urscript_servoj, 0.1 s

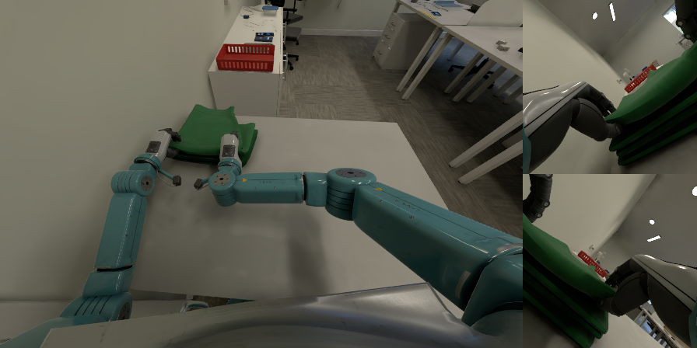R joints 64 -1 -90 79 -26 -88 96, 598 47 83, 68 -9 -73, 72 -9 68, 20, tips 15 28 124, 21 63 125, 5 64 125. L joints 19 13 -3 101 17 -29 -2, 633 245 83, 68 -9 -73, -72 9 -68, 20, tips 14 -28 125, 21 -63 125, 4 -64 125. Torso joints 258. Base. Head -6 54. Camera 161 -7 522, 58 -6 -81, -10 -100 0
servoj([1.1151, -0.0092, -1.5695, 1.3797, -0.4474, -1.5344, 1.6710]) # right
rq_move(201) # right
set_thumb([0.015, 0.028, 0.124]) # right
set_index([0.021, 0.063, 0.125]) # right
set_middle([0.005, 0.064, 0.125]) # right
servoj([0.3281, 0.2305, -0.0572, 1.7600, 0.2984, -0.5015, -0.0434]) # left
rq_move(201) # left
set_thumb([0.014, -0.028, 0.125]) # left
set_index([0.021, -0.063, 0.125]) # left
set_middle([0.004, -0.064, 0.125]) # left
set_torso([0.258])
set_base([0.000, 0.000, 0.0000])
set_head([-0.0997, 0.9481])

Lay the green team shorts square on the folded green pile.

servoj([1.1141, -0.0067, -1.5688, 1.3959, -0.4484, -1.5467, 1.6644]) # right
rq_move(182) # right
set_thumb([0.015, 0.024, 0.124]) # right
set_index([0.021, 0.069, 0.125]) # right
set_middle([0.005, 0.069, 0.125]) # right
servoj([0.3195, 0.2314, -0.0535, 1.7772, 0.2970, -0.5098, -0.0408]) # left
rq_move(182) # left
set_thumb([0.015, -0.024, 0.125]) # left
set_index([0.021, -0.069, 0.125]) # left
set_middle([0.004, -0.069, 0.125]) # left
set_base([0.000, 0.000, -0.0003])
